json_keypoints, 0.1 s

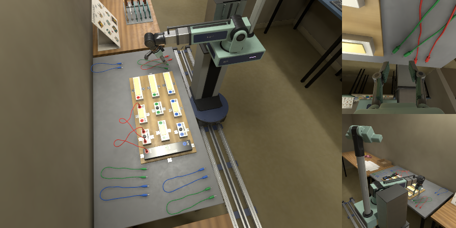R -42 -475 86, -6 41 -91, -98 -18 -2, 49. Base. Camera 1033 -663 1096, -50 12 -86, 22 98 0
{"arm": {"points": [-35.1, -523.6, 195.6, -8.3, -468.3, 86.9, -76.1, -481.0, 85.6]}, "base": [0.0, 0.0, 0.000]}

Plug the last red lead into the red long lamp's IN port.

{"arm": {"points": [-105.3, -516.0, 176.9, -82.6, -445.8, 76.2, -150.5, -457.8, 76.1]}}
